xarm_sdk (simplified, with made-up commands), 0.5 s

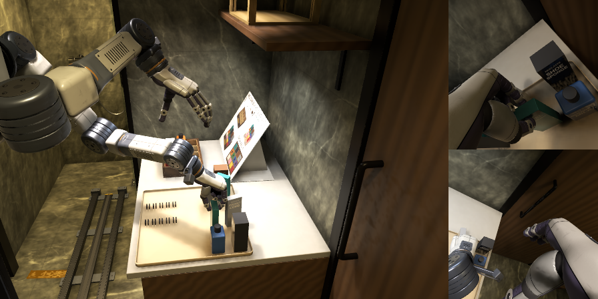R 587 91 447, 0 0 -100, 100 0 0, 96, tips 15 -12 123, 21 106 124, 4 106 125, -13 107 122, -28 104 102. L 657 166 112, 0 0 -100, -96 -27 0, 8, tips 15 -30 124, 15 -63 125, 6 -43 74, -10 -40 66, -21 -39 59. Base. Camera 743 -685 772, -6 88 -47, 100 8 1
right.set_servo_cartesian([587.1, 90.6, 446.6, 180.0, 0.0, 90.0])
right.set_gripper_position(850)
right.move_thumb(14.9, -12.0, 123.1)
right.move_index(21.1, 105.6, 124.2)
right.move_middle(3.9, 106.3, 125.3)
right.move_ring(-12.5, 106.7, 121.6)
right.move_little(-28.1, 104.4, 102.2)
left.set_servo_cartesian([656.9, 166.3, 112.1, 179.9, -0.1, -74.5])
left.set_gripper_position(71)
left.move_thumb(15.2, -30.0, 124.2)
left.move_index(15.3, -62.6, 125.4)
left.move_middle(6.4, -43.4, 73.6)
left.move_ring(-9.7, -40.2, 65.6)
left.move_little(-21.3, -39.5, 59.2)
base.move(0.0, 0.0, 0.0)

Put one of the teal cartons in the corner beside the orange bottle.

right.set_servo_cartesian([587.1, 90.7, 446.6, 180.0, 0.0, 90.0])
left.set_servo_cartesian([656.7, 166.3, 149.4, 179.9, -0.2, -74.5])
left.set_gripper_position(0)
left.move_thumb(16.1, -40.8, 121.5)
left.move_index(17.6, -51.3, 122.3)
left.move_middle(6.5, -43.5, 68.4)
left.move_ring(-9.7, -40.2, 60.3)
left.move_little(-20.4, -40.6, 55.0)
